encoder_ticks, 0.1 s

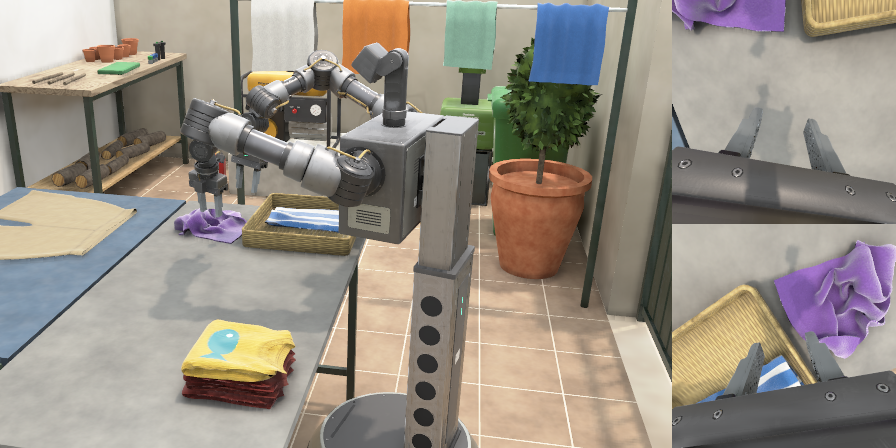R joints 117 12 -121 92 -57 21 86, 578 -97 174, 10 11 -99, 99 -9 9, 50. L joints 112 17 -114 92 -63 20 68, 574 116 165, 5 -14 -99, -99 13 -7, 50. Torso joints 688. Base. Camera -582 1795 923, 38 -85 -37, -91 -41 1
3377,2185,674,3096,1402,2285,3030,50,3319,2247,756,3090,1328,2270,2824,50,688,0,0,2048

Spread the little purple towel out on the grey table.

3380,2201,613,3033,1427,2333,2874,47,3299,2178,766,3024,1322,2274,2888,47,687,0,0,2048
